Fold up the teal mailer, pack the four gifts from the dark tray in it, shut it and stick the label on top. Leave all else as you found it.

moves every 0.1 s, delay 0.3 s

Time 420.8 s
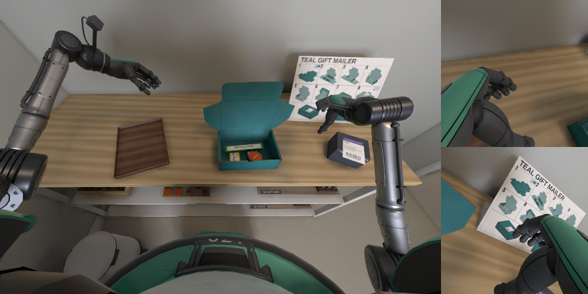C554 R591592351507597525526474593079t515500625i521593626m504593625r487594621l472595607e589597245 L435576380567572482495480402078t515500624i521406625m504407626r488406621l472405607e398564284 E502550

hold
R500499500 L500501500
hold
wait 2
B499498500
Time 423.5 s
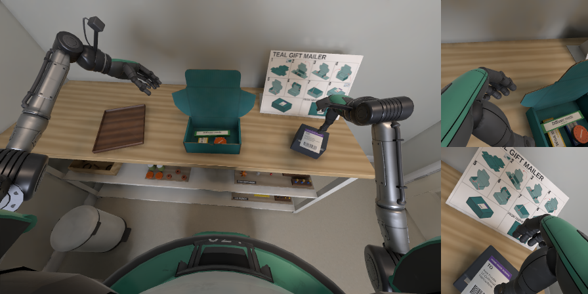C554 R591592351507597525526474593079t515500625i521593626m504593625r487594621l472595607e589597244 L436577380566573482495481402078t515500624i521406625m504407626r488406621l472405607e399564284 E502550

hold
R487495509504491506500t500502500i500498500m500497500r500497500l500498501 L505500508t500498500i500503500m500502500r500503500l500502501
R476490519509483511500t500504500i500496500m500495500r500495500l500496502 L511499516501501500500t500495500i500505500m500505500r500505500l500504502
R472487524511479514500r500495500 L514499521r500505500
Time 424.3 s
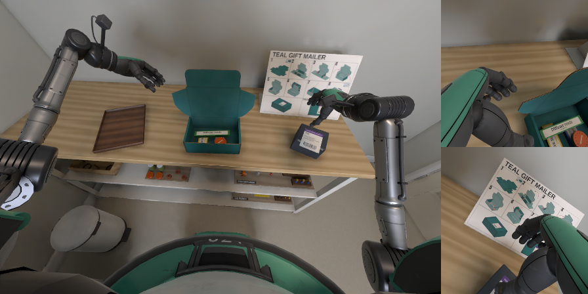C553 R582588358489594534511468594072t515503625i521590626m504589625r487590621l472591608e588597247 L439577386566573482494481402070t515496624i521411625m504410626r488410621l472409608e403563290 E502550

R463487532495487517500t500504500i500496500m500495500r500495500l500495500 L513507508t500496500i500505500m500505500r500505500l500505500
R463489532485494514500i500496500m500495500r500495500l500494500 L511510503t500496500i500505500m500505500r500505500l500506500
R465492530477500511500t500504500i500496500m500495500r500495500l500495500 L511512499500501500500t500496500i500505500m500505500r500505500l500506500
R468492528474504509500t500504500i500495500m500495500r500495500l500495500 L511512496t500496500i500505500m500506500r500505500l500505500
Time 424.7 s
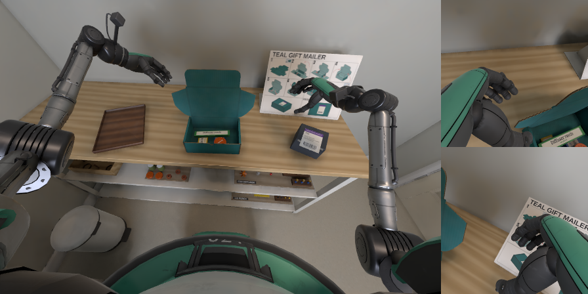C554 R568583369458583537492456590063t515507625i521586626m504584625r487584621l473584609e586594256 L445577393566573482493482402060t515492624i521416625m504416626r488416621l473416609e410559296 E502550

R469491528474504508500t500504500i500495500m500495500r500495500l500495500 L511512496t500496500i500505500m500506500r500505500l500505500
R468493528473504508500t500504500i500495500m500495500r500495500l500495500 L509510497t500496500i500505500m500506500r500505500l500505500
R467497526474504508500t500505500i500495500m500495500r500495500l500495500 L509510497t500495500i500505500m500506500r500505500l500505500
R468508515483503505500t500505500i500495500m500495500r500495500l500495500 L509509497t500495500i500505500m500506500r500505500l500505500
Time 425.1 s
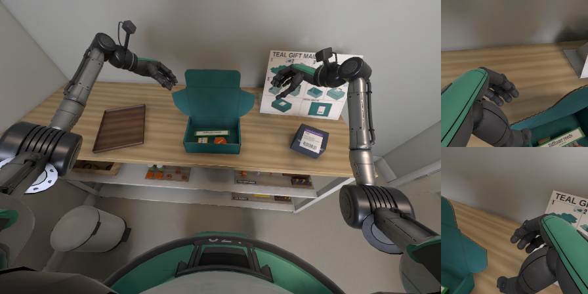C554 R553579381442581511496483598053t515511625i521581626m504578625r487578621l473578609e581584277 L450582393566573481492482402049t515487624i521422625m504422626r488422621l473423609e412562296 E502550

R472520503493501502500t500505500i500494500m500495500r500495500l500495500e491500503 L509509497t500495500i500505500m500506500r500505500l500505500
R476526495t500505500i500494500m500495500r500495500l500495500e497513493 L509509496t500495500i500505500m500506500r500505500l500505500
R480525494t500505500i500494500m500495500r500495500l500495500e497514491 L510509496t500495500i500505500m500506500r500505500l500505500
R480521495t500506500i500494500m500495500r500495500l500495500e498512491 L509509497t500495500i500505500m500506500r500505500l500505500
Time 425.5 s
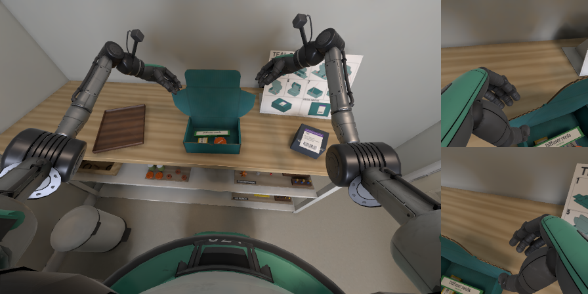C554 R539579390433573487500517599041t515516625i521574626m504572625r487572621l473572609e572570292 L453587392566573481492482402037t515482624i521429625m504430626r488428621l473429609e413565294 E502550

R482519496501501500500t500506500i500494500m500495500r500495500l500495500e501509493 L508509498500499500500t500495500i500505500m500506500r500505500l500505500
R489513497501503500500t500506500i500494500m500495500r500495500l500495500e503507493 L504505498500497500500t500495500i500505500m500506500r500505500l500505500
R496504498500505500500t500506500i500494500m500495500r500495500l500495500e502506494 L501501498500495500500t500495500i500505500m500506500r500505500l500505500
R500500497500508500500t499506500i500494500m500495500r500495500l500495500 L500499497501492500500t500494500i500506500m500506500r500505500l500505500
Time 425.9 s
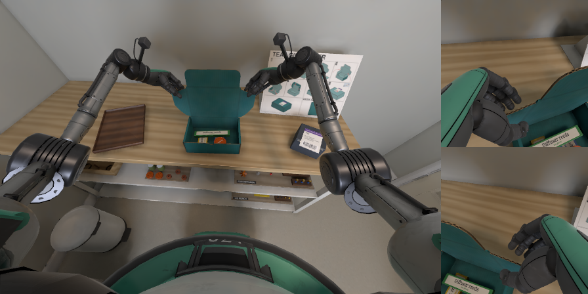C554 R529589388433573487500518598029t515522625i521567626m504565625r487566621l473565609e571575290 L457591391566573481492482402025t515476625i521435625m504437626r488434621l472435609e413568294 E502550

R500499496500511500500t499506500i500494500m500495500r500495500l500495500 L500500496500489500500t500494500i500506500m500506500r500505500l500505500
R500499495500514500500t500506500i500494500m500495500r500495500l500495500 L499500496500486500500t500494500i500506500m500506499r500505500l500505500
R499499495500516500500t500506500i500493500m500494500r500495500l500495500 L499500496500484500500t500494500i500506500m500500499r500505500l500505500
R499499495500518500500t500506500i500494500m500494500r500495500l500499500 L500499495500482500500t500498500m500501500r500505500l500501500
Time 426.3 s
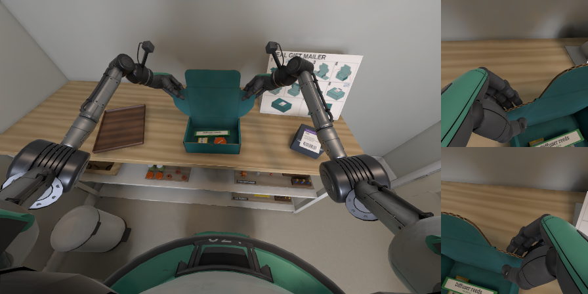C554 R526592387432573492507518598015t515529625i521560626m504559626r487560622l473559609e572578287 L459592390567573486499482402013t515471625i521441626m504444626r488440622l472441609e411570291 E502550

R499499495500519500500t501507498i500496498m500499499r500494500l500499500 L501499494499481500500t501487496i500506497m500504498r500508500l500501500
R498500495500520500500t502519492i499492495m500498497r500497499l501498499 L502500494499480500500t502476490i499510494m500508497r500503499l501502499
R497500494500521500500t504530486i499487493m500495496r501494497e497509491 L502500494500479500500t504468484i499513492m501510495r501506497
R496500494500522501500t504531485i499488494m500494497r501493497l501497499e500505494 L502500494500479500500t504470485i499510494r501508496l501503499
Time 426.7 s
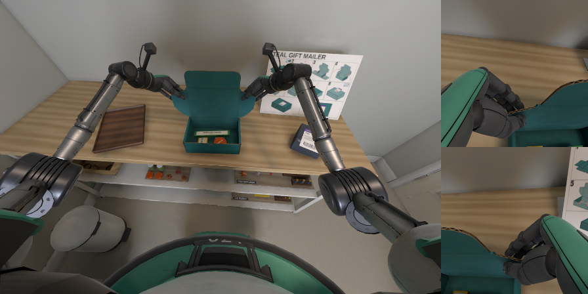C554 R526592386432573507529517594004t515534625i521553626m504553626r487555622l472555610e572584282 L458592389568573502521483404004t515466625i521447626m504447625r488446622l472445610e407574285 E502550

R497500495500522501500i499486494m501493497r501494497e497503497 L503500495499478500500t504471486i499512495m501511495r501506497
R496500495499522500500t504529486m501493497e497500501 L504500495499478499500l500501500
R496500495499521500500i499486493e495499503 L504500495499478499500r501505498
R495500496500521501500e496496506 L504501496499479500500i502513494r501504498l500501500
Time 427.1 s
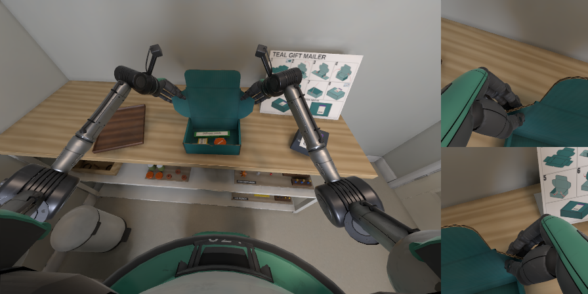C554 R526592385438573528556517581000t515538624i521549624m504552624r487554622l472555609e571588278 L459592388564573522548483414000t515463624i520451623m505449625r487447622l472446609e406577280 E502550

R494500497500521501500r501496498l500499500e493494508 L505501496499479500500
R494500497499521501500e493492512 L506501496499479500500
R493500497499520501500e493489514 L507501497499480499500t504470486i496510495e518504509
R493500498500519500500e492488515 L507501498499482499500
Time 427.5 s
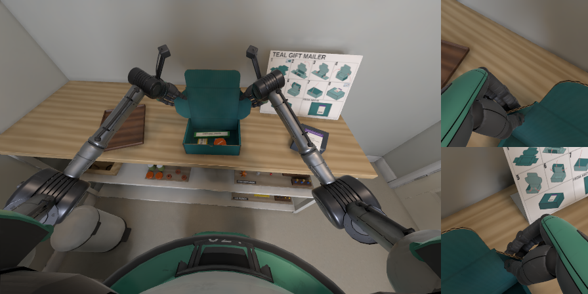C554 R525592384449573545578517560000t515538624i524549624m504551624r487553621l473554609e570587279 L459592387555573541572483433000t514463624i519451624m503449625r487448621l472447609e410581280 E502550

R494500499500516500500e488491511 L506501498499485500500
R497500500499502501500i495486493r501497499l500499500e498497503 L503501500499497500500i498512494r500503499l500501500
R500500501499488501500 L499501502499511499500
R503500502500481501500e517504491 L497501503499519499500
